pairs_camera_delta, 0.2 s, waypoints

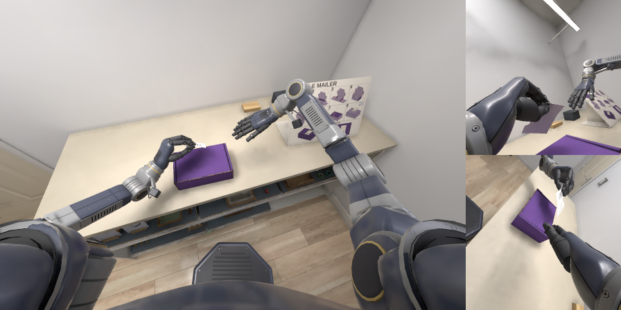R 111 -82 680, 1 48 88, -99 12 -6, 29, tips 56 104 74, 26 143 97, 4 154 102, -18 144 97, -40 124 84. L -156 -36 587, 78 -25 58, -3 90 44, 0, tips 15 -43 124, 21 -53 125, 4 -53 126, -12 -49 120, -27 -49 109. Base. Head 0 54. Camera 651, 0 -59 -81

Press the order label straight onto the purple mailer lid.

R: position x=-26 y=-9 z=+18 rotation rx=+0.9 ry=-1.3 rz=-2.7 grip=+1 thumb thumb_x=+0 thumb_y=+0 thumb_z=+0 index index_x=+0 index_y=+0 index_z=+0 middle middle_x=+0 middle_y=+0 middle_z=+0 ring ring_x=+0 ring_y=+0 ring_z=+0 little little_x=+0 little_y=-1 little_z=+1 | L: position x=+24 y=+8 z=+2 rotation rx=-0.1 ry=+3.0 rz=-1.0 thumb thumb_x=+1 thumb_y=-16 thumb_z=-6 index index_x=-1 index_y=+14 index_z=-7 middle middle_x=+1 middle_y=+7 middle_z=-4 ring ring_x=+0 ring_y=+0 ring_z=+0 little little_x=+0 little_y=+0 little_z=+0 | base forward=+0 left=+0 turn_left=+0.0 | head pan=+0.1 tilt=-0.1
